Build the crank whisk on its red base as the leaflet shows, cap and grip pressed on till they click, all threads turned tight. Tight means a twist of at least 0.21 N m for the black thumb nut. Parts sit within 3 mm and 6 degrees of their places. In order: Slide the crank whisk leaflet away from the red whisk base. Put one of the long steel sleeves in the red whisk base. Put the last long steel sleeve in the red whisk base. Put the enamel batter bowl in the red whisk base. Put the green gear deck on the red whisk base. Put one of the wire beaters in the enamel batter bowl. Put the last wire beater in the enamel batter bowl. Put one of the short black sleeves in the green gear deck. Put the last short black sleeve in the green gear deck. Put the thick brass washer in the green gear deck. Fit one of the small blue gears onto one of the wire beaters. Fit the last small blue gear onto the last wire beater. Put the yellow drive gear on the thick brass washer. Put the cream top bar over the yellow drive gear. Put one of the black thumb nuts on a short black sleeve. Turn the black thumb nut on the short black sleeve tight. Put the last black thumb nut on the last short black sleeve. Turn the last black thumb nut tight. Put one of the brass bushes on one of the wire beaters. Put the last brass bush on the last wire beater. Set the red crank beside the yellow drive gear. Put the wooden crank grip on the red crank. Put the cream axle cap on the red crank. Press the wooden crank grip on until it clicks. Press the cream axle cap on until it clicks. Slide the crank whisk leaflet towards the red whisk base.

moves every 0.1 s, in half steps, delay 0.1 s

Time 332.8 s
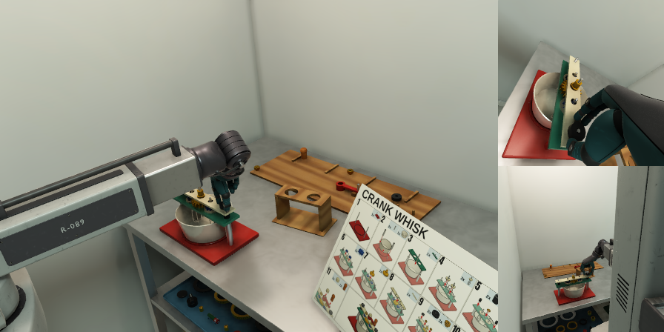C528 R462672528499600500466500594029t515525622i524569623m506570623r492531579l482532570e455622490

R503500500500502500500i500495500m500496500
R503500500500504500500i500495500
R501500498500506500500i500495500m500496500
R501500498500512500500i500495499m500496500
R503500500500546500500i500495499m500501500
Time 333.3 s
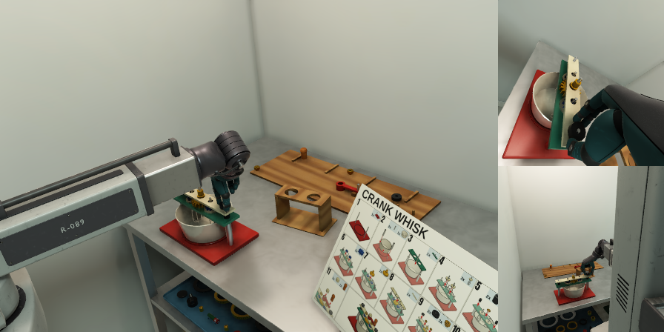C528 R462672528499600500468500595025t515525622i524565623m506566623r492531579l482532570e454622489

R503502500500584500500t500505499i500498499m500499499r500500499
R503500500500602500500t501511497i499496499m500496498r500499496l500500498
R503500500501606498500t501516495i498493498m500492497l501499496
R503500500500608497500r500499496
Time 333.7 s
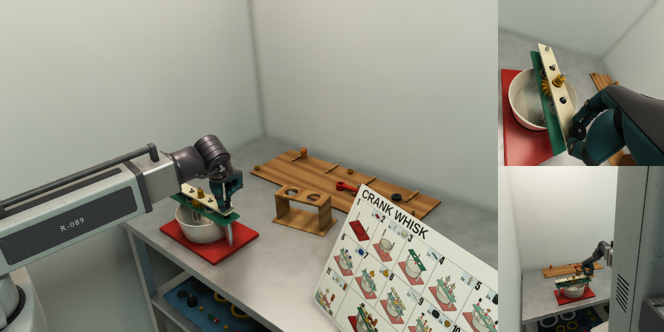C528 R462672528499600500519501598023t515527622i524563622m506566623r492531578l482532570e441622486

R504500498500608497500t501513496r500499496l502499496
R506500499500606497500i499492498m499492497r500499496l502500496
R506500499498606499500r500499496l501500496
R504500498500606500500r500499496l501499496
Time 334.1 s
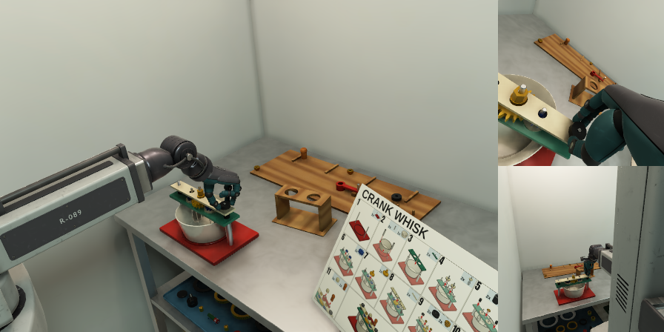C528 R462672529499600500583500556021t515528621i524563622m507566622r492530573l483531564e424622492

R504500498498608499500r500499496l500499496
R505498497498608499500r500499496
R505498497498606499500r500499496l500500498
R503500497500606500500r500499496l500501498
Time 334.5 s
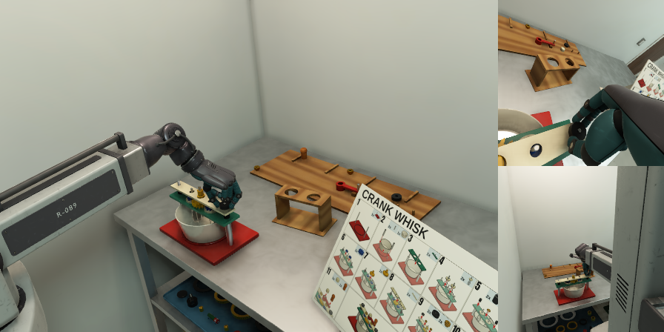C528 R463672529500600501598500481021t515528621i524562622m506566622r492529569l484530559e420622510

R503498497500606500500
R503498497499606502500
R503498497499598502500m500493498r500501497
R501498498499562502500
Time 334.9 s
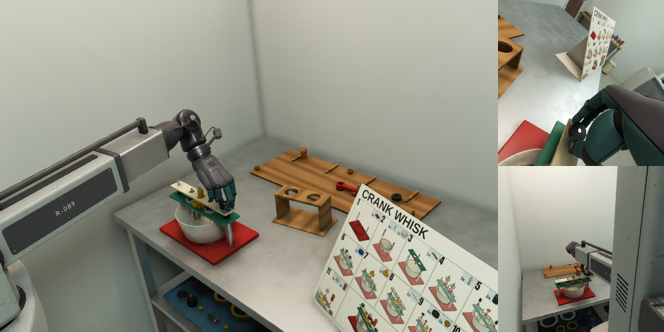C528 R463672528501600501556500417021t515528621i524562622m506565622r492528566l483531557e430622528

R501498498499524502500
hold
hold
hold
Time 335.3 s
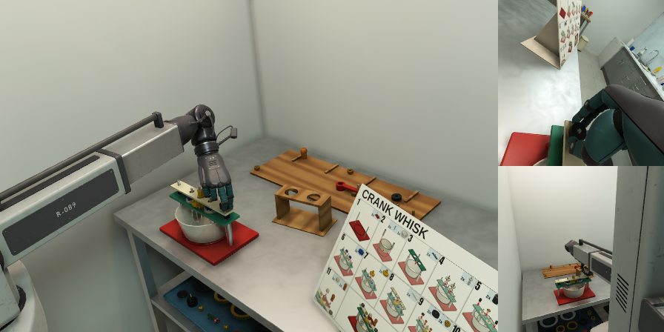C528 R463672528501600500531500405021t515528621i524562622m506566623r492529564l483531557e436622533

hold
Rt501507498i499497499m500496498
R501498498500494500500t499500500i500499500m500501500r500500501
R501498498500458500500t500499500i500501500r500500501
R501500498502418501500m500501500r500500499
R501500498502396501500t500499500i500501500m500501500r500500499
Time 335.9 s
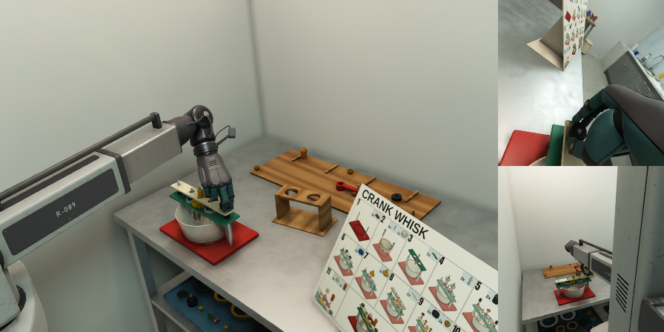C528 R463672528500600500542500409023t515527622i524563623m506567623r493529565l483531557e433622531

R501500498501390498500i500501500m500502500
R501500498501390498500t499499500i500501500
R501500498501392498500
R500500500501392498500
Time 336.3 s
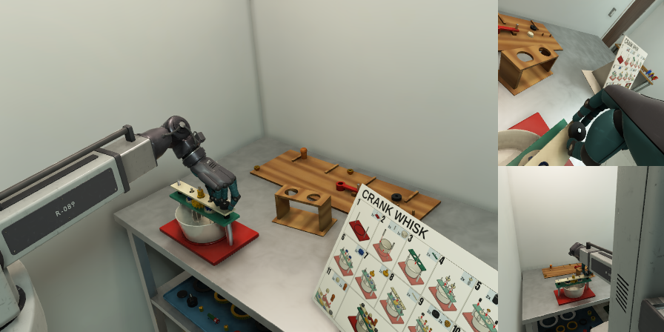C528 R463672529499600500594501465026t515525622i525565623m506568623r493529565l483531557e421622514

R501500498501390498500
R501500498503390500500
R501498498503392500500t500501500
R503498497503392500500i500502500m500501500r500500502l500500502
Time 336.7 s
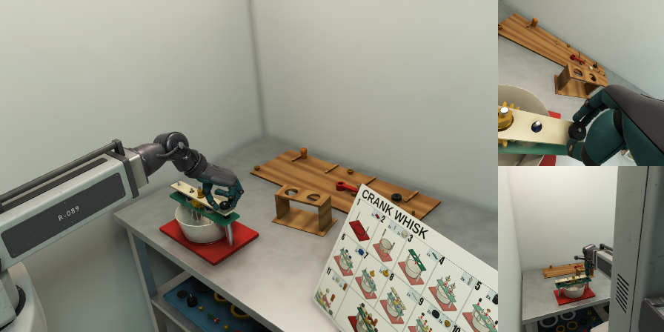C528 R462673529499600499590501543028t515525622i525565623m506569623r493529565l483531557e422622496

R504500498503390500500r499501505l500499504
R504500498503390500500i499503500l500499505
R501498498502392501500r499501506l500499505
R501498498502392501500r499501506l500501507
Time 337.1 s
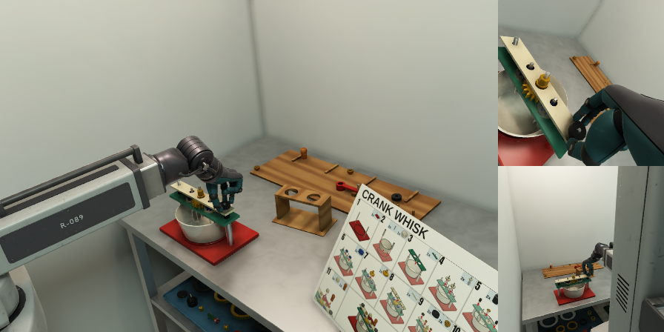C528 R462672528500600499533501594028t515525622i524568623m506570623r492529569l483530560e437622486

R504500498503398503500i500501500r500501506l500502506
R504500498502434504500r500501503
Rr500501502l500501504
R503500500
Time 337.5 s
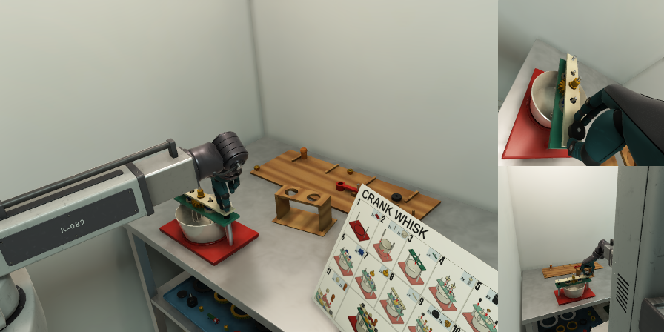C528 R462672528500600500467500594029t515525622i524569623m506570623r492530576l483531567e454622489

R503500500500500500500r500501501
Rl500501502
Rt500501500m500498500
R503500500500502500500t500505500i500497500m500495500
R503500500500504500500
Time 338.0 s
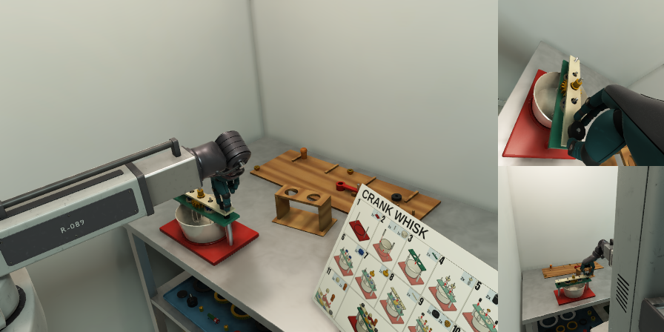C528 R462672528500600500466500594028t515526622i524569623m506569623r492532578l482532570e455622490

R501500498500506500500t500502500i500497500m500495500
R501500498500512500500t500499500i500496500m500500499
R502500501500546500500m500500499
R502502501500584500500t500502499i500501500m500497499
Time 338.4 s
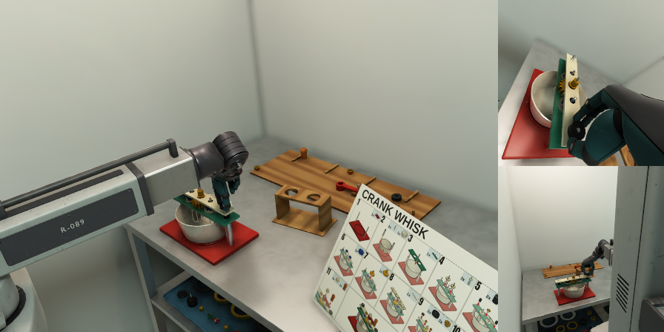C528 R462672528500600500474500597025t515526622i524566623m506567623r492532578l482532570e453622489

R501502498500604500500t501510498i499499500m500495499r500499498l500500499
R501500498500608500500t502515496i499496499m500492498r500499496l501499497
R502500501501606498500t502517495i499493498m499491497l501499496
R503500503500606497500t502515495m499490496r500499496l502499496
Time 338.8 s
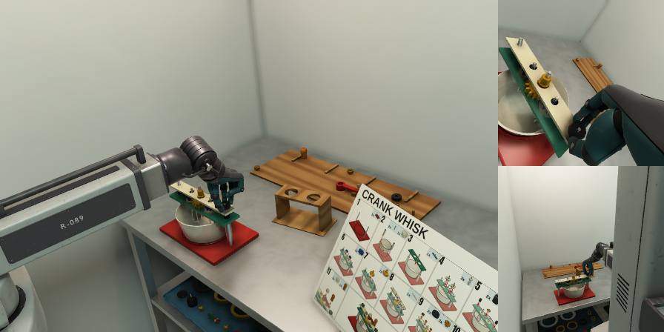C528 R462672528499600500547501588022t514528622i524565623m507566623r492531576l482532568e436622486

R504498501500608497500t502515495m499490496r500499496l502500496
R504498501500608497500r500499496l502500496
R504498501500608497500t502516495m500490497r500499496l501499496
R506498499498606499500r500499496l500499496
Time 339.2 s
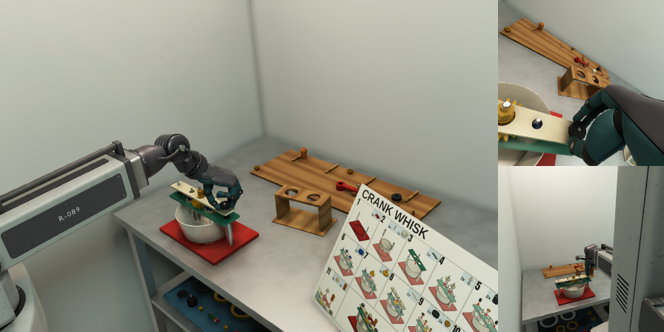C528 R462673528499600500595501530022t514528622i524564622m506565623r492530572l484531563e422622496

R506498499498606499500
R506498499498608499500i499495499r500499496l500500497
R506498499498608499500r500499496
R504498498497608500500
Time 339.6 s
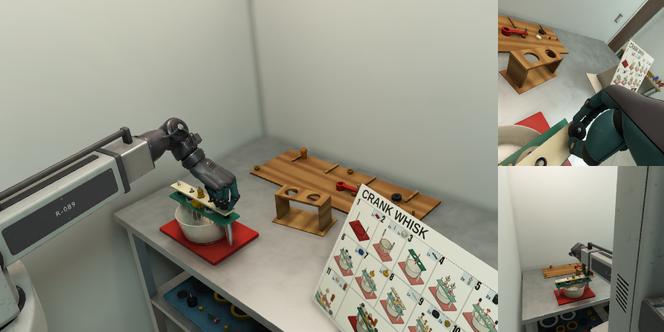C528 R463672528500600501589501454022t514528622i524564622m506565623r492529568l483530559e421622514

R504498498499608502500r500500496l500501499
R504498498499600502500
R504498498497564500500
hold
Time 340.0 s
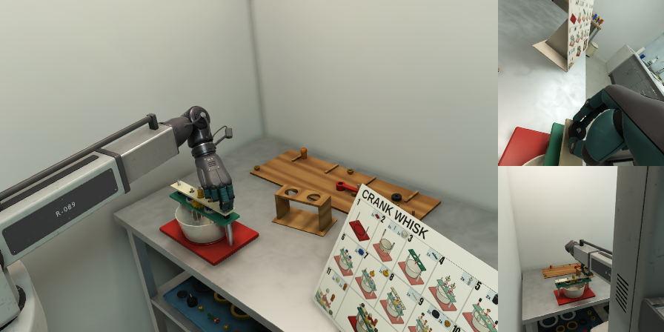C528 R463673528501600501536500407022t513528622i524564622m506565623r492529565l483531557e433622531

R504498498499504502500
hold
Rt503512497i500497500m500492497
R504498498500502500500t501504499i500499500m500497499
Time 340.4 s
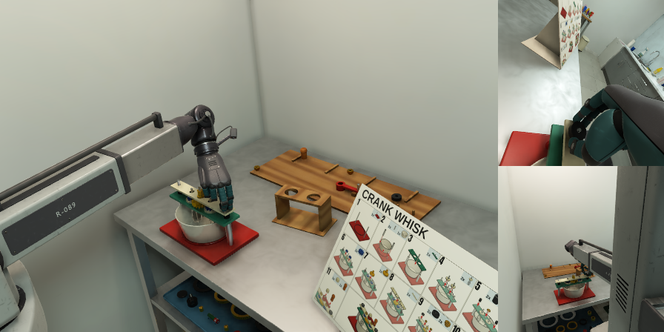C528 R463673528500600500531500405022t513528622i523564622m506565623r492529565l483531557e436623533

R504498498500496500500t500499500i500501500m500501500r500500501
R503498500500458500500r500500501
R503500500502416501500i500502500m500501500r500500499
R500500500500396500500t500500499i500502500m500501500r500500499
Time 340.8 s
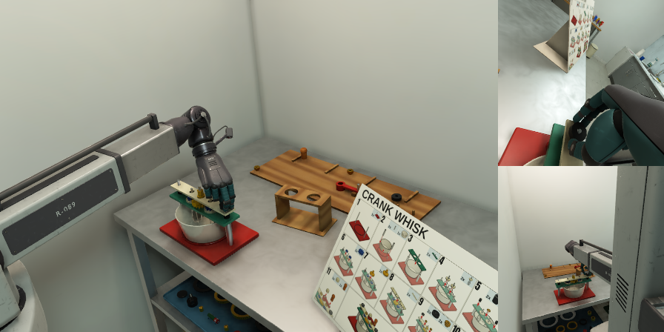C528 R463672528500600500550500413025t514526622i524565622m506567623r492529566l483531557e433622531

R500500500500392500500t499499500i500503500m500502500
R500500500500392500500i500501500m500503500
R501500498501390498500m500502500
R501500498501390498500i500499500m500501500
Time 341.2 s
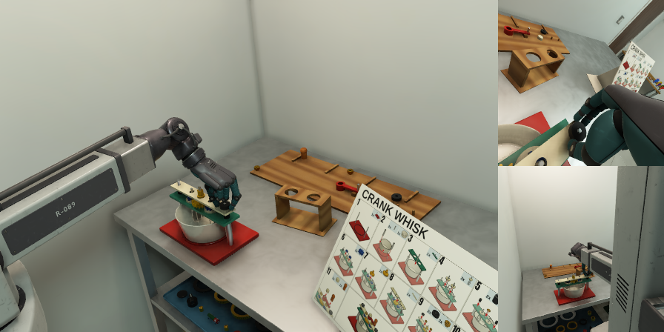C528 R463673529499600500597501474029t513524622i524567622m506569623r492529565l483531557e421622515

R500500497501392498500i500499500
R501500498503392500500t501500499i500501500m500501499r500500503l499501504
R501500498502392501500i500502500r500499506l500500508
R503498497502392501500t502501500r499502509l500499508
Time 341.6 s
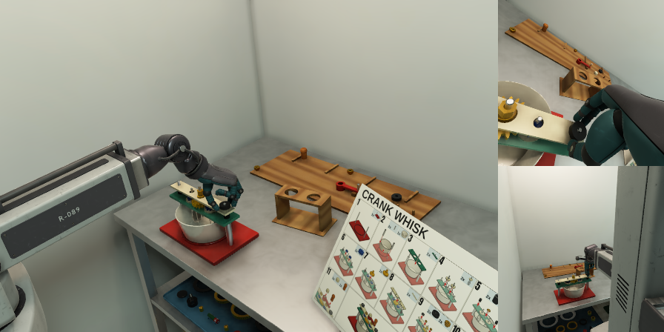C528 R462673529500600499586501551029t513524622i524567622m506570623r492529567l482531559e422623496

R501498498503392500500i500502500r499502507l500500508
R501500498503390500500m500499500r499501504l499502504
R501500498502390501500r500501503l500502504
R504498498503392503500r500501503
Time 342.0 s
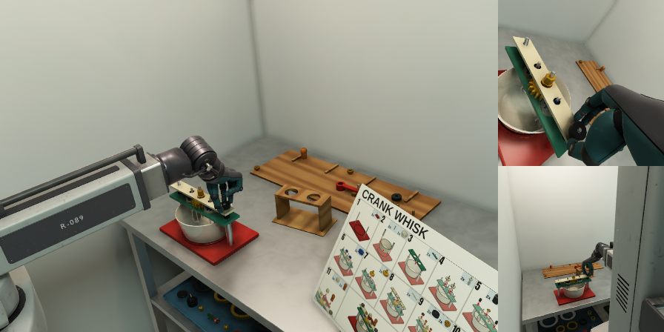C528 R462673528501600499524501597029t515525622i524569622m506570623r491530575l482532567e436622486

R504498498502398504500r500501502
R504500498500434503500l500500502
hold
hold
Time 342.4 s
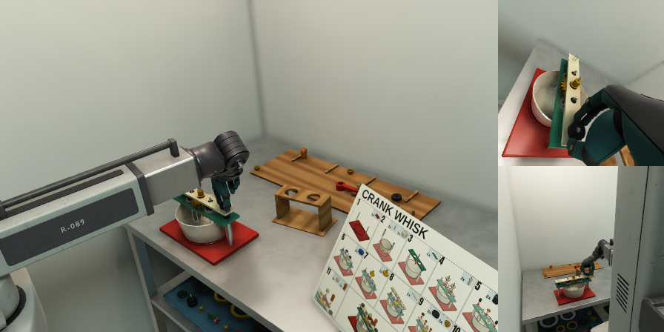C528 R462672528501600500466500594029t515525622i524569622m506570623r492531578l482532569e454622489

Rl500500501
Rt500502500i500501501m500499501
R502500501502502501500t500506500i500498501m500496501
R502500501502504501500i500497500m500495500
R502500501500504500500t500501500i500493500m500494500
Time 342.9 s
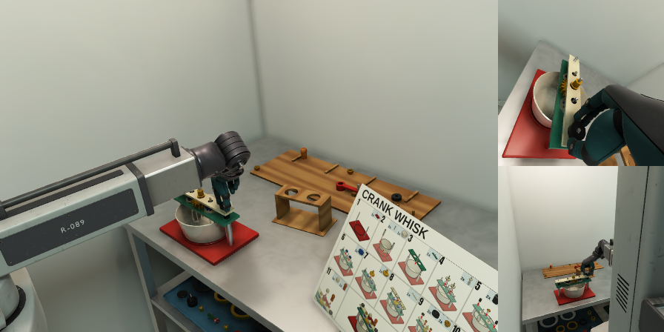C528 R462672528500600500467500594027t515527623i524569624m506567623r492531578l482532570e454622489

R502500501500512500500t500500499i500492499
R502500501500548500500m500499499
R500502500500584500500t500504499i500499500m500497499
R501500498500602500500t501511498i499498500m500495498r500500499l501500500
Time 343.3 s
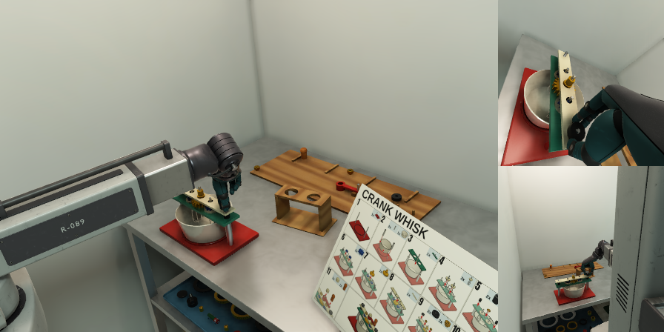C528 R462672529500600500491500600024t514525622i524563623m507565624r492531578l482532570e450622488

R504500498500606500500t502517496i499496499m499491497r500499496l501499496
R503500500501606498500t503518495i499493499m499489496l502499496
R503500500500606497500m499488496r500499496
R503500500500606497500r500499496l502500496
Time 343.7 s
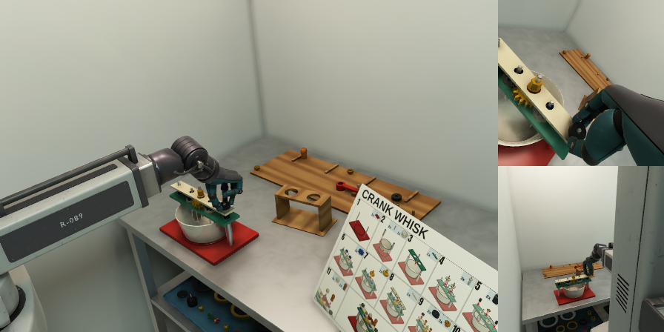C528 R462672529499600500563500578021t515528622i524563623m506566624r492530575l483531566e431623487

R504500501498606499500r500499496l501500496
R504500498498608499500r500499496
R504500498498608499500r500499496l501499496
R504500498498608499500r500499496l501500496
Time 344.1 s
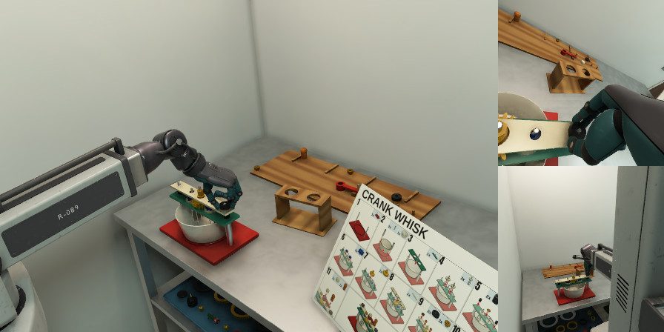C528 R463672529499600501599500511021t515528622i524562623m506565624r492529571l483531562e420622500

R504500498498608499500
R504500498498608499500r500499496l500500498
R501500498497606500500
R501500498499606502500
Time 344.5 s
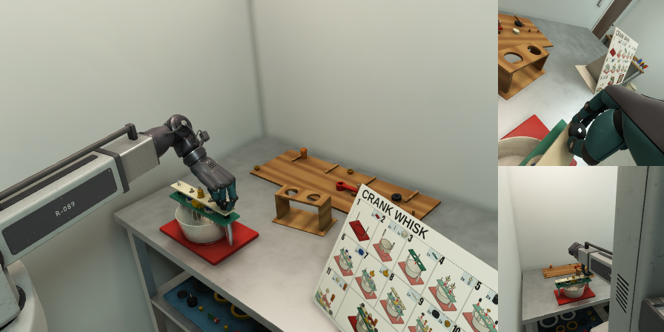C528 R463673528501600501578500437021t515528622i524562623m506565624r492528567l484531558e423623519

R503498500499600502500t501516494r500500497l500501499
R503498500497564503500
R503498500497526503500
hold
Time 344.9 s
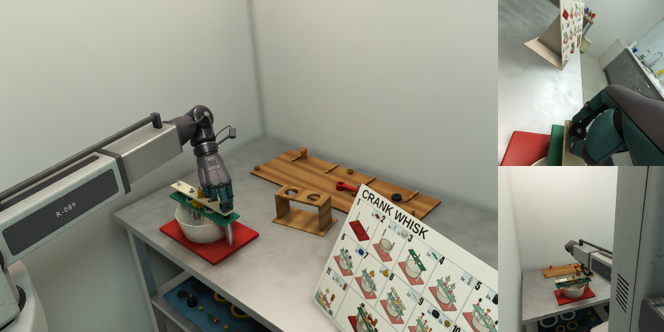C528 R463673528501600500532500405021t515528622i524562623m506565624r492528565l483531557e435622533

hold
Rt501512497i499495499m500491497r500501499
R500498500500494500500t500504499i500498500m500497499r500500499
R500500500500458500500t500499500i500501500m500501500r500500501
